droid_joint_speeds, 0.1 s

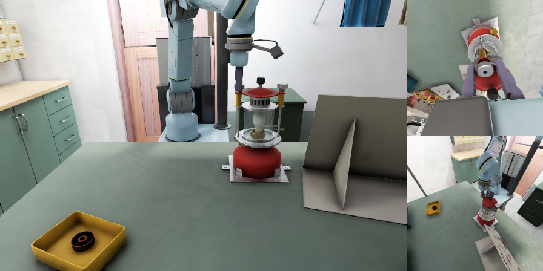R joints -12 19 21 83 -35 94 103, 496 225 257, 1 0 -100, -99 13 -1, 34. Torso joints 392. Base. Camera 1184 180 405, -92 -7 -39, -6 100 -3

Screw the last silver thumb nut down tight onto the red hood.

[0.16, 0.06, 0.34, -0.02, -0.16, 0.04, -1.86, 0.52, 0.002, 0.000, 0.000, 0.00]
